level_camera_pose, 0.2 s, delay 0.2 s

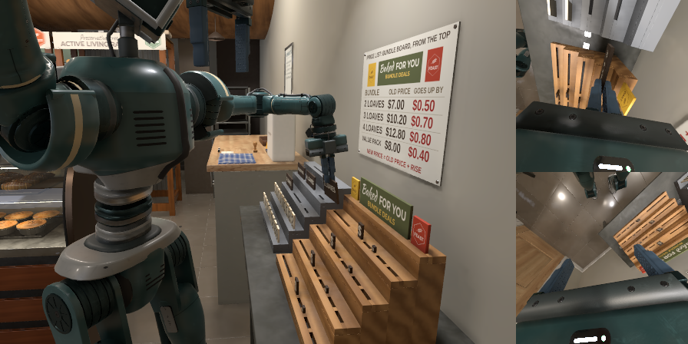R -52 -55 532, 0 100 0, 42 0 91, 110. L 207 227 942, 14 99 -4, 99 -14 9, 5. Base. Camera 1288, 0 22 98, 100 0 0
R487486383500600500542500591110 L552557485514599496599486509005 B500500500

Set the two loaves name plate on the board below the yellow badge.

L555559469514599495599486509000
